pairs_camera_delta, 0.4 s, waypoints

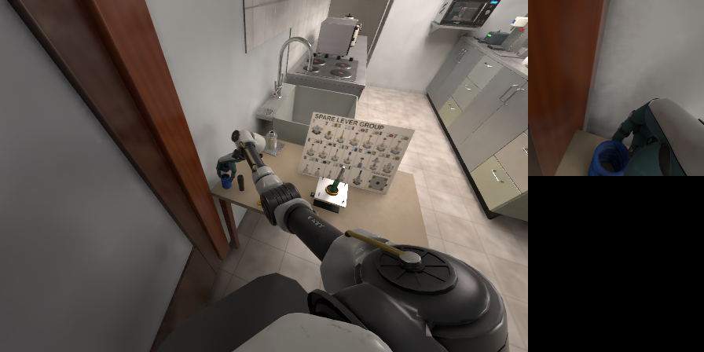R -177 5 809, -20 86 47, -89 -36 27, 27, tips 15 18 125, 15 75 125, 6 44 74, -10 41 66, -21 39 60. Base. Head -29 46. Camera 672, 2 -67 -75

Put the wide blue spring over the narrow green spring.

position x=+0 y=+0 z=+0 grip=-17 thumb thumb_x=+1 thumb_y=+8 thumb_z=-1 index index_x=+1 index_y=-10 index_z=-1 middle middle_x=+0 middle_y=+0 middle_z=-3 ring ring_x=+0 ring_y=+0 ring_z=-3 little little_x=+0 little_y=+0 little_z=-3 | base forward=+0 left=+0 turn_left=+0.0
